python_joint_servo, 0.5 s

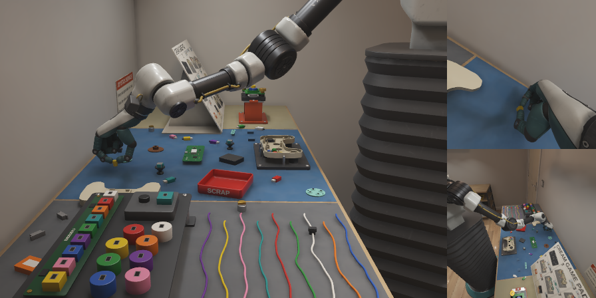R joints 20 35 53 2 -56 58, 442 -639 20, 0 0 -100, 40 -92 0, 2, tips 18 34 106, 19 57 108, 6 44 69, -10 41 62, -22 40 56. Torso joints 438. Base. Camera 1128 82 372, -81 -49 -31, -52 86 0
arm.servo_j([0.355, 0.619, 0.920, 0.036, -0.970, 1.012])
arm.gripper.move(0.002)
arm.move_thumb(0.018, 0.034, 0.106)
arm.move_index(0.019, 0.057, 0.108)
arm.move_middle(0.006, 0.044, 0.069)
arm.move_ring(-0.010, 0.041, 0.062)
arm.move_little(-0.022, 0.040, 0.056)
torso.move(0.438)
base.move(0.000, 0.000, 0.000)

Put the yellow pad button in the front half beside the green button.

arm.servo_j([0.324, 0.660, 1.038, 0.082, -1.064, 1.010])
arm.gripper.move(0.000)
arm.move_thumb(0.018, 0.035, 0.105)
arm.move_index(0.019, 0.054, 0.107)
arm.move_little(-0.021, 0.040, 0.056)
